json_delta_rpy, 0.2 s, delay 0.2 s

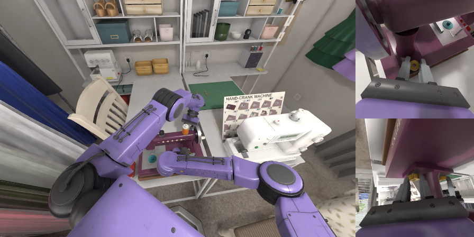R 402 138 124, 72 -15 -68, 20 98 0, 25. L 492 213 124, -70 -9 -71, -13 99 0, 25. Base. Camera 118 41 720, 58 35 -74, 52 -85 0

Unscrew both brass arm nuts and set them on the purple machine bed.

{"right": {"position": {"x": 2.3, "y": -0.4, "z": 1.1}, "rotation": {"roll": -0.3, "pitch": 0.1, "yaw": 22.2}, "grip": 0.00}, "left": {"position": {"x": -1.0, "y": 0.5, "z": -0.4}, "rotation": {"roll": 0.0, "pitch": 0.0, "yaw": 22.1}, "grip": 0.00}}
